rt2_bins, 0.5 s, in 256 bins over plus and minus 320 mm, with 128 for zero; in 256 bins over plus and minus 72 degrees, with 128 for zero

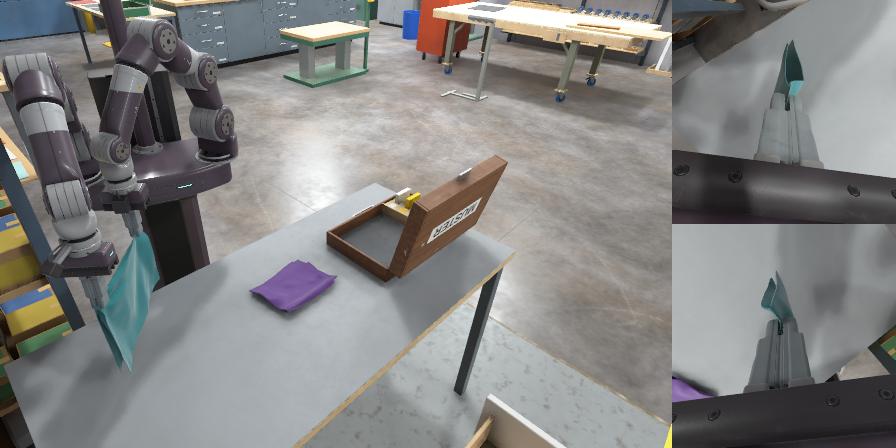R 533 -164 259, 12 -3 -99, -35 -94 -1, 3. L 299 -77 258, 0 0 -100, 35 94 0, 2. Base. Camera 1312 -10 893, -74 36 -57, 43 90 1

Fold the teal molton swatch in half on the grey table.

0 133 140 98 125 124 128 242 133 140 98 128 128 129 254 128 128 128
